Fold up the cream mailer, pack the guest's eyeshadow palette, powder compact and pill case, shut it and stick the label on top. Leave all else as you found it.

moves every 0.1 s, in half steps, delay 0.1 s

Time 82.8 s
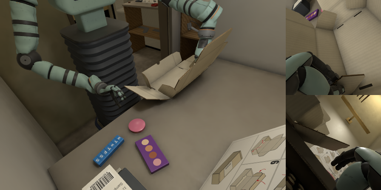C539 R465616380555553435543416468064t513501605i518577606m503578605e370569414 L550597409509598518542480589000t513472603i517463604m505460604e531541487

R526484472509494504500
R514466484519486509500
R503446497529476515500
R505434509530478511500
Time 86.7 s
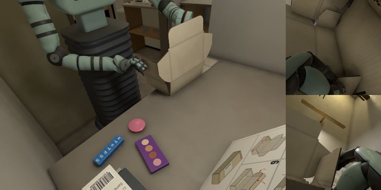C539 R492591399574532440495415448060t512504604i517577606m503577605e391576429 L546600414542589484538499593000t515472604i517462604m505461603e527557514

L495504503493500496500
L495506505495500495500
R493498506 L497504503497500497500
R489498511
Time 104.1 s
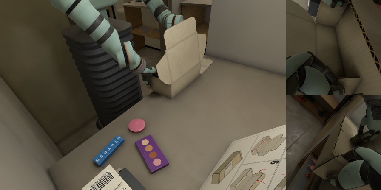C539 R495605392496600498585505553006t513541602i517557605m504561604e436501380 L542601413548587487523502597000t513472604i517463604m504461604e521565513

Rt500499500i500501500m500502500
Rt500498500i500502500m500502500 L498502501
Rt500498500i500502500m500503500
R501498502t500487500i500508500m500507500
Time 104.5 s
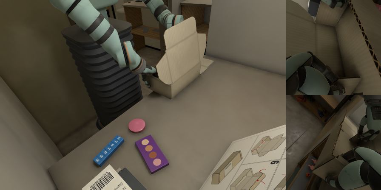C539 R495605392496600498585505553011t513538603i517560605m504563605e436501380 L542601413548587487523502597000t513472604i517463604m504461604e521565513

R502496506t500475501i500513500m500513500
R502496506t500472501i500515500m500515500
R503496505t500479501i500510500m500510500
R503496505i500503500m500503500
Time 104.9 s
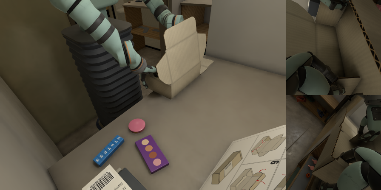C539 R495605393496600498585505553047t513515604i517574605m504577605e437500381 L542601413548587487523502597000t513472604i517463604m504461604e521565513

R502492506t500495500i500498500m500498500
R501470504500498500500i500496500m500496500
R500444500m500496500
R498434499500500500500t500499500m500496500
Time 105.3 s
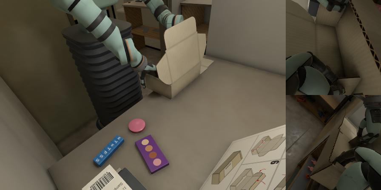C539 R496600394496600497584505554054t513508604i517573605m504576605e437494381 L542601413548587487523502597000t513472604i517463604m504461604e521565513

R498436499497500503500m500496500
R499450490481496515500
R501468479464492528500
R503476474459490532500e566452586
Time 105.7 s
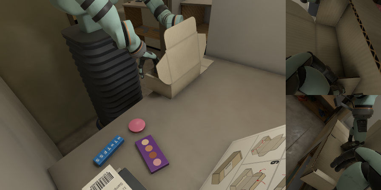C539 R496589391488599487582517554052t513507604i517572605m504572605e445479391 L542601413548587487523502597000t513472604i517463604m504461604e521565513

R503480474459492532500e542482557
R501496479469494523500e528502536
R499512488486498508500e513516511
R499518496e503520497
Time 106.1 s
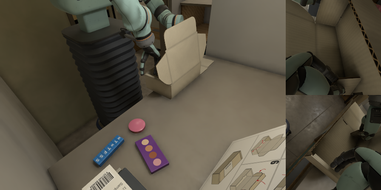C539 R496586386472589463574544551052t513507604i517572605m504572605e451478398 L542601413548587487523502597000t513472604i517463604m504461604e521565513

R498516501498500501500e503518497
R496518499
R495522497i501504501m500501501
R493526496i501506501
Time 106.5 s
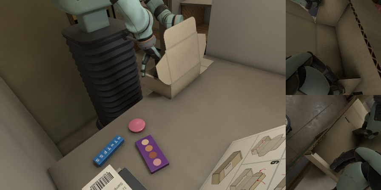C539 R497588387473589462574544550047t513507604i517566604m504569604e451480397 L542601413548587487523502597000t513472604i517463604m504460604e521565513

R493530496i501509501m500505501
R490530494i502512501e503526495
Ri502515502m500510502e503524495
Ri503519502m500503500
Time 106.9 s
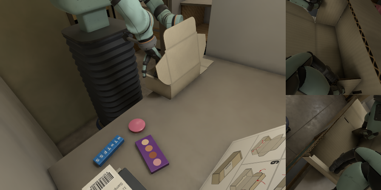C539 R498589387474589463575543550046t513507604i517560603m504571605e450482396 L542601413548587487523503597000t513472604i517463603m504460604e521566513

Ri503522502m500499500
Ri503524501 Lt504478491i498516490
Ri503526501 L501502498t502490497i499508496m500502499
Ri504528500 L504502501t500501500i500499500m500499500
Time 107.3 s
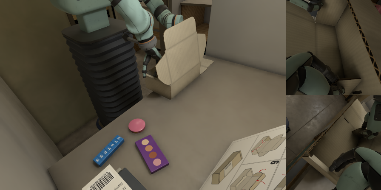C539 R498589387474589463575543550047t513507604i517561604m504572605e450481396 L542601413548587487523502597000t513472604i517463603m504460604e521565513

Ri504529499 L505502503
Ri504529499 L507502502t500501500i500498501m500498500
Ri504530498 L509502502t500501500i500498501m500498500
Ri505531498 L509500502t501503499i500496500m500496500
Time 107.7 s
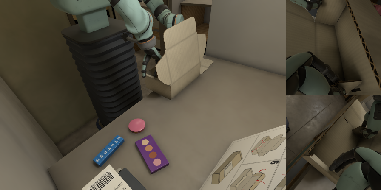C539 R497588387474589463575543550047t513507604i517562604m504572605e450481396 L543601415548587487523502597003t512475604i517461604m504458604e522565514

Ri505532497 L507500502t501508500i500485501m500486501
Ri505533497 L505500503t501515500i500479501m500481500
Ri505534496 L506500500t500518500i500477501m500481500
Ri505535495 L506498500t500515500i500482500m500483500
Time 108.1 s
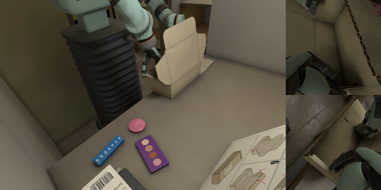C539 R497588387474589463575543550047t513507604i517563604m504572605e450481396 L545601416548587487523502597027t513485604i517447606m504443605e522565515

Ri505536495 L504480501t500508500i500487499
Ri505536494 L504456499
R490510492i505537494 L501438498t500499500
R489486490i505537494e495490495 L499430498t500498500i500498500
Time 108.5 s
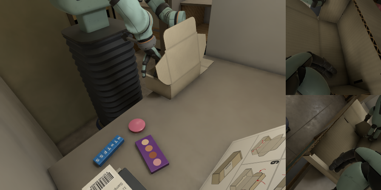C539 R497588387474589463575543550048t513507604i518565604m504572605e450480396 L546595417548587487523502597052t513496604i517431605m504431605e525563516

R511478501507502496500i505534493e485494483 L501444510496482507500t500496500m500499500
R541480514518508483500i499498500e480516470 L501470533491456519500
R561492527530514473500i496478506e476550459 L495486551488440526500
R573504532537518467500i496475506e474580455 L494488553486436526500
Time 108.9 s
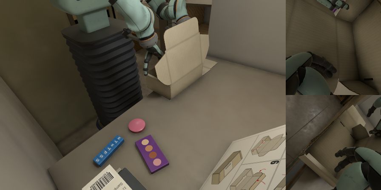C539 R503585388479594473580532551063t513507604i521594601m504572605e445484389 L546586421541591492501508600050t513493604i517430605m504430605e519567518

R567520527537518467500i498483503 L495492551487436528500
R555536518530514471500 L498494548489438528500
R534554510518508481500 L498494548488438526500
R514568505508504492500 L497496551488438526500e445518494
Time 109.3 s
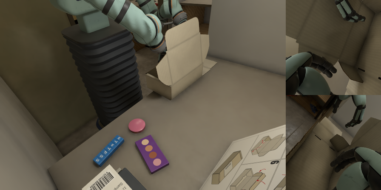C539 R518592394497600498589503546052t513507604i518573606m504571605e442504385 L545584433522598498453513587050t513492604i517430605m504430605e504574519

R503568505 L495502545490444523500e465510501
R501560504 L495510536493454519500e484504509
R498550501 L495522526495472512500e494502518
R498538501 L496530516499490504500e498500523
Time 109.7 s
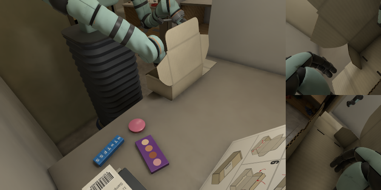C539 R519606395499600501589501545052t513507604i518572606m504571605e442519389 L544586441507600496422508562050t513492604i517430605m504430605e499576521

R498524501504500501500 L494536510
R496520499510500506500i499501500 L493540506
R498520499515500510500m500502501 L497542503
R499520498520500511500 L497542503
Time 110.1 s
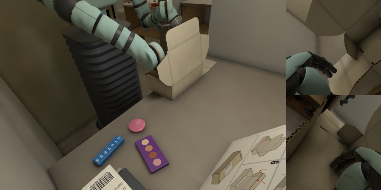C539 R519608395498600506589500545051t513507604i518571605m503571604e444524393 L543594444506600496421507561050t513492604i517430605m504430605e498575526

R498520499515500508500t500500501 L499528502
L500510500
R492520502m499504503
hold
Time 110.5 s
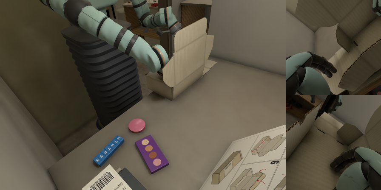C539 R520608395493599514590500544052t513506604i517572605m504569603e446528397 L542600445506600496421507561050t513492604i517430605m504430605e498575528

Rm499505504
Rt499502500
Rm498506504
L504500493
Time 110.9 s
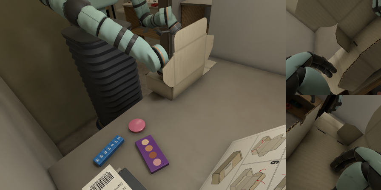C539 R520608395494599514590499544052t513506605i517572605m504570604e445528397 L542599445506600496421507561050t513492604i517430605m504430605e498575528

Rm498507504 L506500492
hold
Rm498508504
Rt499502500
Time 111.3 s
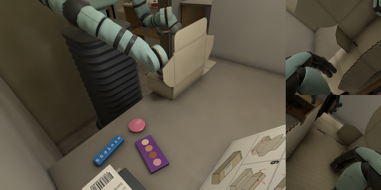C539 R520608395495599514590498544052t513506605i517572605m504570604e445528396 L543600444506600496421507561050t513492604i517430605m504430605e498575527

Rm498509504
Rt499503500 L504500484
Rm498510504 L506500469500504500500
L510500462
Rm497511504 L517500462501502502500
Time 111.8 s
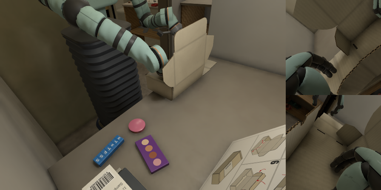C539 R520608395495599514590498544052t513507604i517572605m504570605e445528396 L543600440506600496422508562050t513492604i517430605m504430605e500575523

L519500462
L521500463
Rm497512503 L521500463
L517500462
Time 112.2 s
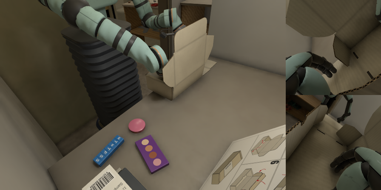C539 R520608395496599514590497544051t513507604i517572605m503570605e445528396 L547600433505600496422507562051t512494604i517430605m504430605e503574516

Rm497513503 L510500462e516492473
L502500460t501497501
Rm497513503 L490500463500504500500
Rm497514503 L479502466500510500500t501497501
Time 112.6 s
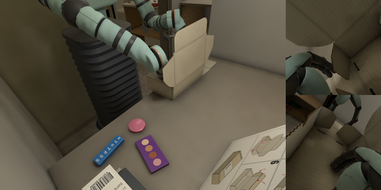C539 R520608395496599514590498544051t513507604i517572605m503570605e445528396 L547599425505600496422507563051t512493604i517430605m504430605e505573510

L474502466500512500500t501497500e508496490
L472502466500512500500e521492492
Rm497515503 L473500468500512500500t502499500i501500500e516492491
L473500470501512502500e505496486
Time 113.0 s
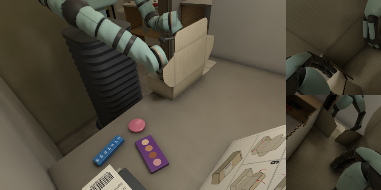C539 R520608395496599514590498544051t513507604i517572605m503570605e445528396 L541599418506600495428508569047t512490605i517430605m504430605e508571507

L482502478501508502500t502501500e499498490
Rm497516502 L495500489i501499500
L501500496t501502500
Rm497516502
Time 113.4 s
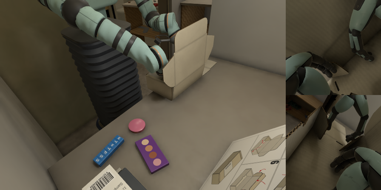C539 R519608394496599514590498545051t513507604i517572605m503571605e445528396 L537599415505600495432507573047t513490605i518430605m504430605e508571506

Rm497516502 Li500499500
Rm497516502 Lt500502499
Rm497517502 L505502497
L507504496
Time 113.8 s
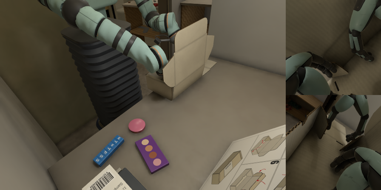C539 R519608394495599514590498544051t513508604i517572605m503571605e445528396 L537599415505600495432507573049t513491604i518429605m504430605e508571506

Lt500502500
hold
Rt499501500
L504502499
Lt500504500i499496500m500497500
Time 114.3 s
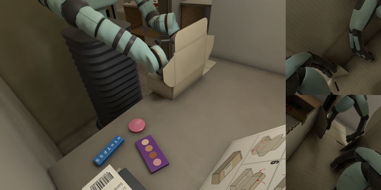C539 R519608394495599514590498544051t513508604i517572605m504571605e445528396 L538600415505600495432507573050t513493604i518429605m504430605e508571506

Rt499500500 L503502497t500510500i499489500m500491500
L502502493t500511500i499488500
L500502494t500510499i500490499
L500500494t500507499i500494499
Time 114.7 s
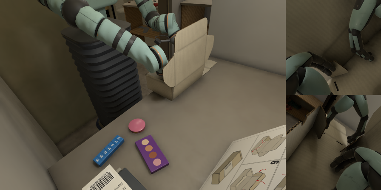C539 R519608394495599514590498544051t513508604i517572605m504571605e445528396 L537600414505600495432507573067t512501604i517420606m504422605e508571505

Rm497517502 L500500494i501496499
L500502494t500502500i501498499
Rt499499501 L500502494t501498501i501500500m500501500
L500500494t501491501i500505501m500502500
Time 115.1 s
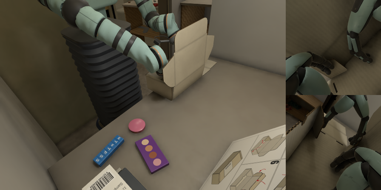C539 R519608394495599514590498544051t513508604i517572605m504571605e445528396 L536600414505600495432507573073t512505604i517417605m504421605e507571505

Lt501486501i500508501m500504500
Lt501484501i500510502m500505501
Rt499498500 Lt501489500i500507500m500503500
Rt500500499i500498500m499504501 Lt500498500i500503500m499500500
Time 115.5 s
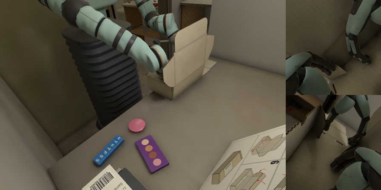C539 R519608394495599514590499544051t513508605i517572605m504571605e445528396 L536600413505600495432507573052t513491605i517426606m504425605e507571504

Rt500505499i500494500m500499500 Lt500504500i500499500m500498500
Rt501511499i500491500m500496500 Lt500507500i500496500m500497500
Rt500510500i500495500m500497501 Lt500507500
Rt500511500
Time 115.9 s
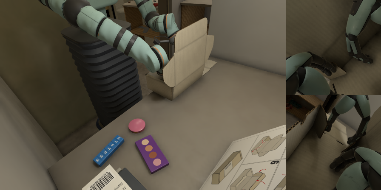C539 R520608394494599514590500545048t513507604i517565605m504570603e445528397 L536600413505600495432507573054t513492605i517426606m504424605e507571504

Rt500508500i500502500m499499502 Lt500504499i500498499m500498500
Rt499506500i500503500 Lt500504499i500498499
Rt499505500i500504500m499500502
Rt499504500 Lt500503500i500498500
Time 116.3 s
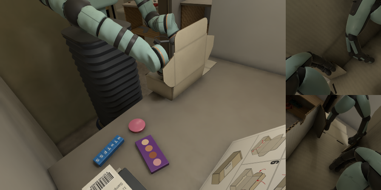C539 R520608394493599514590500545049t513507604i517566605m504570603e445528397 L536600413505600495432507573060t512496605i517424605m504423605e507571504

Rt499503500i500503500 Lm500499500
Rt499502500m499501502 Lt500502500
Ri500502500 Li500499500e529490507
Le555478512
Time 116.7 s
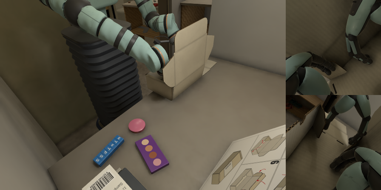C539 R520608394494599514590500544051t513507604i517570605m504570603e445528397 L536600413505600495432507573063t512498605i517423606m504422605e510570505

L501500498e561470511
Rt499502500 L501482498e549474505
L501448498e526484497
L502432501498502499500e515492500
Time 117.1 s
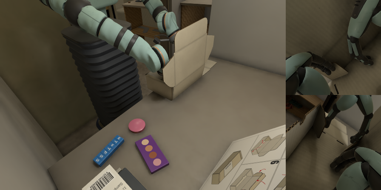C539 R520608395493599514590500544052t513506604i518570605m504569603e445528397 L537595413505600495432507572063t512498605i517423606m504422605e520565506

Rt499502500 L507436511493506496500m500501500
L517452526484510488500
L526472545473516478500
L525494562470516473500
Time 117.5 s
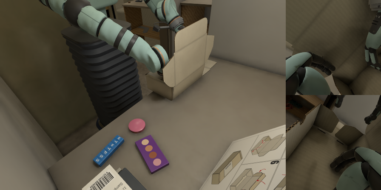C539 R520608394494599514590500545052t513506604i518571605m504570603e445528397 L540584419514597481439523576064t512499605i517422606m504422605e524564517

L517516578474508474500
L509532589479500475500
Ri500501500 L504540592483496476500
L500544593484492477500e433500607
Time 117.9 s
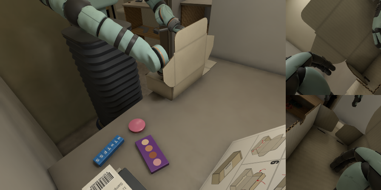C539 R520608395494599514590500544052t513506604i517570605m504570603e445528397 L543589438532588465447547571064t512499605i517422606m504423605e518564543

L499546596484490477500e419500598
L499550589483492476500e403504580
L500556577483492476500e392512554
L500566556484494477500e409516524
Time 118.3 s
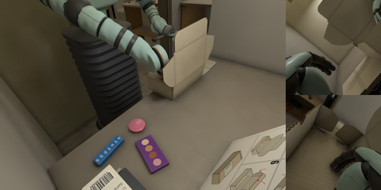C539 R520608395494599514590500544052t513506604i517571605m504570603e445528397 L544599457549576457453565560064t512499605i517422606m504423605e498564561

L500576529484498479500e451518495
L500586506483502482500e494520471
L500590492481502482500e519522447
L504580482483504484500e524526434
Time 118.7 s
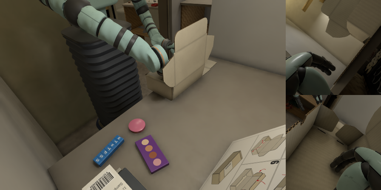C539 R520608395494599513590500544052t513506604i517571605m504570603e445528397 L544617461559561447464579550064t512499605i517422606m504423605e495569555

L510562475486504487500e520524428
L517542471492502494500
L528518464498500499500
L527492470502500499500
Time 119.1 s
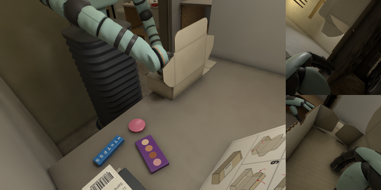C539 R520608395494599514590500544052t513506604i517571605m504570603e445528397 L548626454562552441471585544064t512499605i517422606m504423605e499573541

L518466489508500498500
L511448501510498497500
L507440504510500497500m500499500
L503438503511502503500
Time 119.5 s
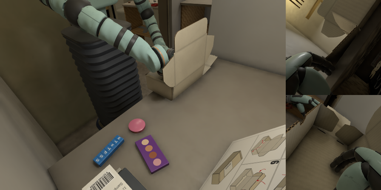C539 R520608395494599514590500544052t513506604i517571605m504570603e445528397 L551616454563554445472583549063t512499605i517422606m504424605e500570547

L499436498511504511500
L495436491511506518500
L490438486513508519500m500498500
L487436483515512519500e506486523
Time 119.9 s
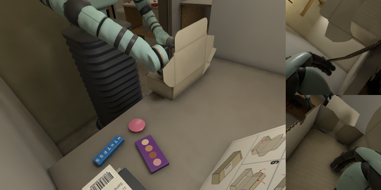C539 R520608395494599514590500544052t513506604i517571605m504570603e445528397 L549603453554567448465573558063t512499605i517423606m504423605e496568555

L486436479516516521500i501500500
L486444477521522523500
L487452475529532523500m500501500
L491458473535538522500i500499499
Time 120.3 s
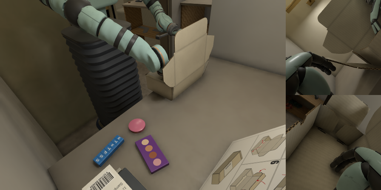C539 R520608395494599513590500544052t513506604i517571605m504570603e445528397 L545591449533581452466558574064t512499605i518423606m504422605e520554559

L495462474537542521500i500499499
L498466476536544519500
L502470477535546515500
L506476478536546511500i500499500
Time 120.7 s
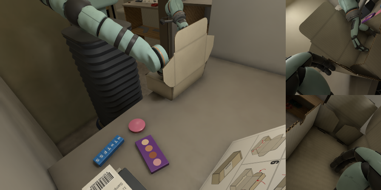C539 R520608395494599514590500544052t513506604i518571605m504569603e445528397 L542584444508595469489532594063t512499605i518423605m504423605e547523547

L506478476535544507500e557364404
L503478472534544503500e538378395
L500480469534544497500i501499500e523392384
L497482466533540493500e510430398
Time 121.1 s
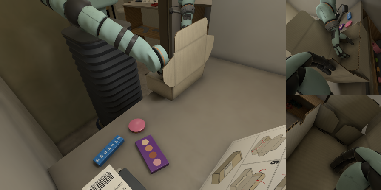C539 R520608395494599514590500544052t513506604i518571605m504569603e445528397 L541580440499600492521508597063t512499605i518423605m504423605e556498525

L490488463525532493500e502474431
L480496466516520498500e500498444
L479506466508508498500
L475516467i500498500
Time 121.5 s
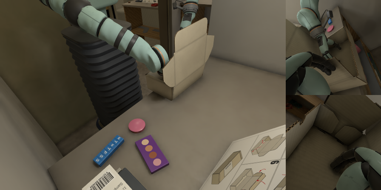C539 R520608395494599514590500545052t513505604i518571605m504569603e445528396 L538580434502600505537495593063t512499605i518424605m504423605e556495512

L475520469500500500500
L476526473i500496500
L480532479i500495500
L485536481i500495500
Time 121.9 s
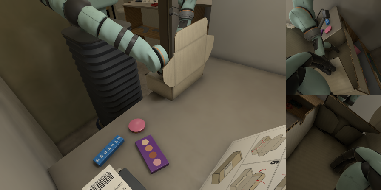C539 R520608395494599514590500544052t513506604i518571605m504569603e445528396 L532585428502600505537495593063t512499605i518424605m504423605e556498504

L488540487
L498540492498506501500i500497500
L510536497491524505500i500499500m500499500e499562521
L515528500486532508500i500502500e498578540
